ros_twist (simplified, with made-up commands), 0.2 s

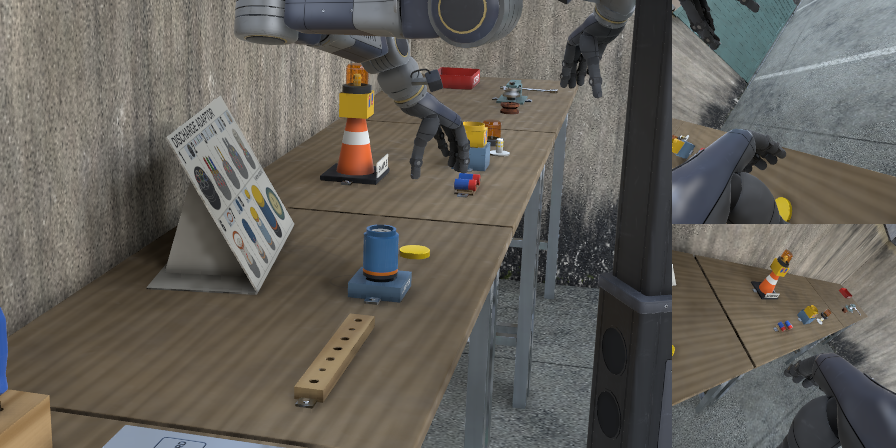R 495 -163 1191, 0 0 -100, 100 0 0, 96, tips 15 -12 123, 21 106 124, 4 106 125, -13 107 122, -28 104 102. L 464 111 1061, 0 0 -100, -32 95 0, 84, tips 15 3 124, 21 -96 126, 4 -97 126, -13 -97 122, -28 -96 107. Base. Camera -1305 765 1494, 93 -25 -27, -25 -97 1

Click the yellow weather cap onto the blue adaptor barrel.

right_twist: {linear: {x: 0.000, y: 0.000, z: 0.000}, angular: {x: 0.00, y: 0.00, z: 0.00}}
right_gripper: {position: 0.096}
right_thumb: {thumb_x: 0.000, thumb_y: 0.000, thumb_z: 0.000}
right_index: {index_x: 0.000, index_y: 0.000, index_z: 0.000}
right_middle: {middle_x: 0.000, middle_y: 0.000, middle_z: 0.000}
right_ring: {ring_x: 0.000, ring_y: 0.000, ring_z: 0.000}
right_little: {little_x: 0.000, little_y: 0.000, little_z: 0.000}
left_twist: {linear: {x: 0.064, y: -0.046, z: -0.031}, angular: {x: 0.01, y: 0.00, z: 0.69}}
left_gripper: {position: 0.085}
left_thumb: {thumb_x: 0.000, thumb_y: 0.000, thumb_z: 0.000}
left_index: {index_x: 0.000, index_y: 0.000, index_z: 0.000}
left_middle: {middle_x: 0.000, middle_y: 0.000, middle_z: 0.000}
left_ring: {ring_x: 0.000, ring_y: 0.000, ring_z: 0.000}
left_little: {little_x: 0.000, little_y: 0.000, little_z: 0.000}
cmd_vel: {linear: {x: 0.000, y: 0.000}, angular: {z: 0.00}}
